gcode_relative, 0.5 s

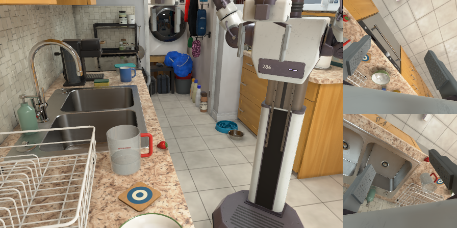R 362 -419 402, 0 0 -100, 0 100 0, 104. L 515 15 364, 0 0 -100, 0 100 0, 104. Camera 1246 215 491, -76 -52 -39, -56 83 0

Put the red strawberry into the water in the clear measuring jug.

T1 G91 G1 X0.3 Y0.0 Z-51.6
T2 G91 G1 X0.0 Y-0.3 Z-51.2
